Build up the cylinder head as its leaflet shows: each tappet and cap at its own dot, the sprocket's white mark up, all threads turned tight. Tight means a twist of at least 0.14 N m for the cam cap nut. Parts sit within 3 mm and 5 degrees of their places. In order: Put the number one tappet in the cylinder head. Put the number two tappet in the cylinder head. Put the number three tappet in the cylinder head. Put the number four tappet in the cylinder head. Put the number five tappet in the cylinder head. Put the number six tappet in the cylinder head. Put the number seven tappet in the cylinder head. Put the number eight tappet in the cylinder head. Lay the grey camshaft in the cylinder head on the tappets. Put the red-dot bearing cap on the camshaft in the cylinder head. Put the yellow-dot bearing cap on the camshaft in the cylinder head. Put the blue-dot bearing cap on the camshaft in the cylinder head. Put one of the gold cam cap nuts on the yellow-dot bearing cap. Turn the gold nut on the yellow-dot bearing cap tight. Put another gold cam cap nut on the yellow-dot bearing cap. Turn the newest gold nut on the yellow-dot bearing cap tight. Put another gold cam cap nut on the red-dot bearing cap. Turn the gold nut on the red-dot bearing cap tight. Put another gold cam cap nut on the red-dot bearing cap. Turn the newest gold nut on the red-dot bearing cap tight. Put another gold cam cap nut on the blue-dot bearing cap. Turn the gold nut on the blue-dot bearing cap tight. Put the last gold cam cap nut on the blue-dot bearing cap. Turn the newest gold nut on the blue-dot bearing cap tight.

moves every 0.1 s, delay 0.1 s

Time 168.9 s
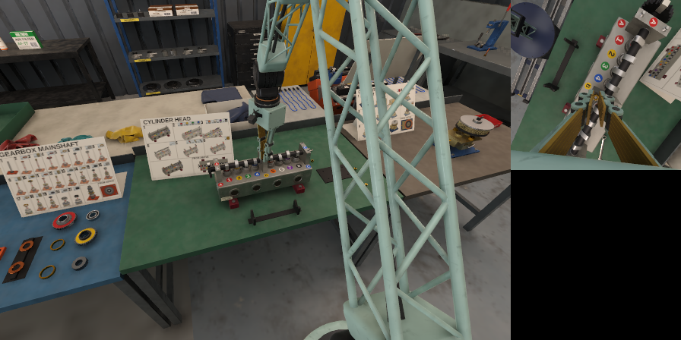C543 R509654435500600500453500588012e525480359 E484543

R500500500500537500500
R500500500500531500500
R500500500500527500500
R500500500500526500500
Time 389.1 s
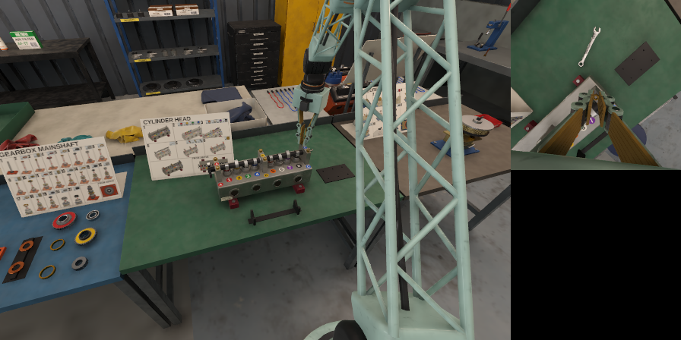C543 R553653463500600500583500444012e550492374 E484543

R500500500500526500500
R500500500500537500500
R500500500500541500500
R500500500500541500500
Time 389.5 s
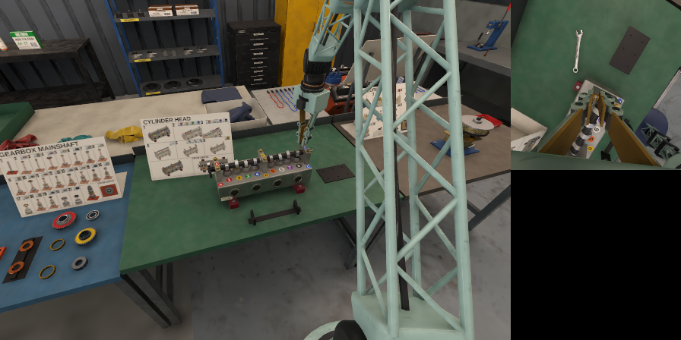C543 R554653463500600500553500415012e550492374 E484543

R500500500500541500500
R500500500500541500500
R500500500500541500500
R500500500500541500500
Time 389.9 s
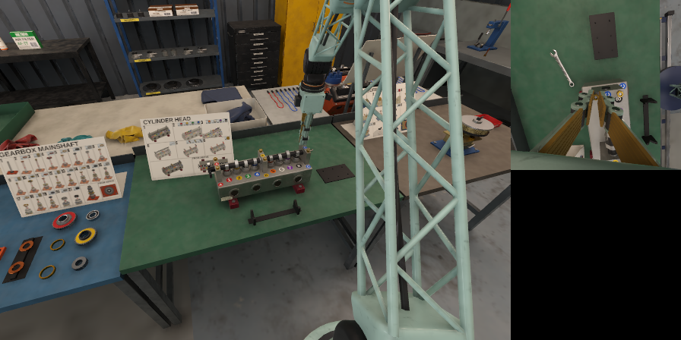C543 R554653463500600500494500400012e550492374 E484543

R500500500500541500500
R500500500500542500500
R500500500500541500500
R500500500500541500500
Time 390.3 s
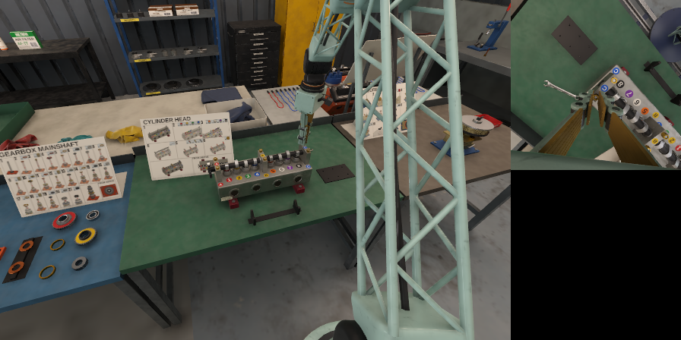C543 R554653463500600500436500423012e550492374 E484543

R500500500500541500500
R500500500500541500500
R500500500500541500500
R500500500500541500500
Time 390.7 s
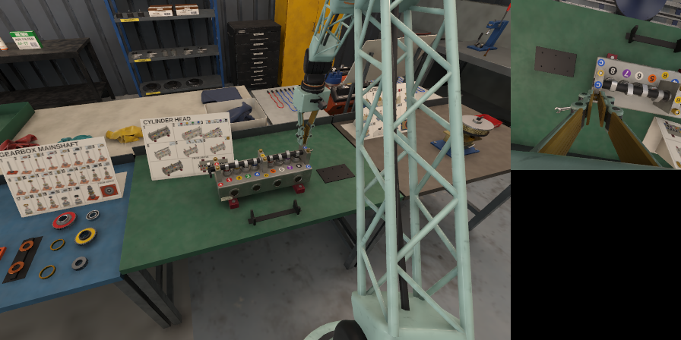C543 R554653463500600500403500474012e551492374 E484543

R500500500500541500500
R500500500500542500500
R500500500500541500500
R500500500500541500500
